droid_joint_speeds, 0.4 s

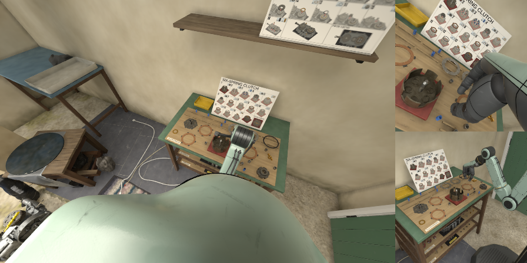R joints 1 5 135 -1 -105 0, 497 0 197, 1 0 -100, 100 -3 1, 11, tips 19 35 149, 21 77 150, 8 53 89, -13 48 80. Torso joints 678. Base. Camera 55 21 834, 53 25 -81, 43 -90 1

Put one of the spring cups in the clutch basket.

[-0.17, -0.09, 0.04, -0.30, 0.01, 0.33, 0.91, 0.000, 0.000, 0.000, 0.000, 0.000, 0.000, 0.000, 0.000, 0.000, 0.000, 0.000, 0.000, 0.000, 0.000, 0.000, 0.000]
